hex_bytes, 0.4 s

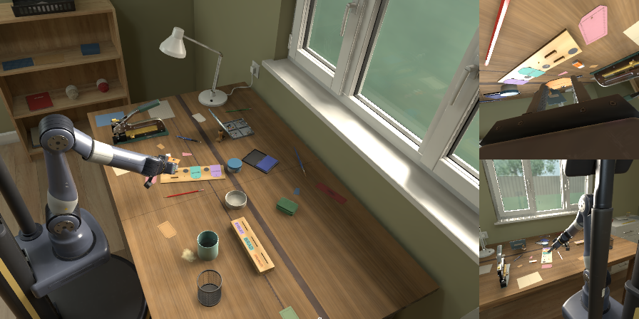R -243 1082 1164, 18 66 73, -97 0 25, 47. Base. Camera 1929, 4 66 75, 100 -5 0

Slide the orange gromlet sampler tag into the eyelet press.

7A485E7019C67F6971AA7800800800
